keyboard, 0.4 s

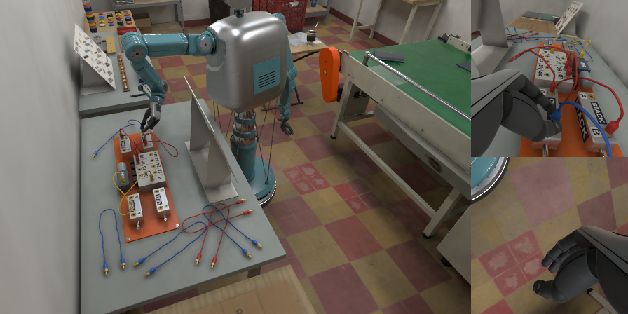R 408 1352 1771, 60 70 -39, -38 67 64, 25, tips 15 27 124, 21 67 125, 4 67 126. L -427 910 1215, -62 67 -42, -62 -8 78, 3, tips 12 -33 124, 16 -57 125, 6 -45 63. Base. Camera 1795, 1 67 75, 100 -2 0

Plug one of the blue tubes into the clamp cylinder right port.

L> f6 x2
